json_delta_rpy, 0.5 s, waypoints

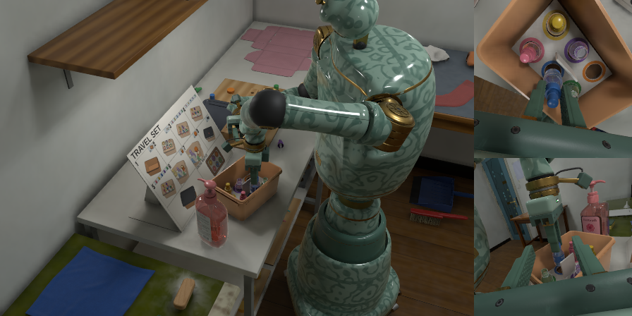R 367 -94 945, 1 100 0, 100 -1 0, 55. L 365 29 890, -1 0 -100, -25 -97 0, 22. Base. Camera 559 1159 1898, -10 -77 -63, -99 14 -2

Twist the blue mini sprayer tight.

{"right": {"position": {"x": -0.5, "y": 25.0, "z": -0.8}, "rotation": {"roll": 0.0, "pitch": 0.1, "yaw": 0.1}}, "left": {"position": {"x": 0.5, "y": -0.5, "z": 58.3}, "rotation": {"roll": 0.5, "pitch": -0.6, "yaw": 46.6}, "grip": 0.00}, "base": {"forward": 0.2, "left": -0.3, "turn_left": 0.0}}
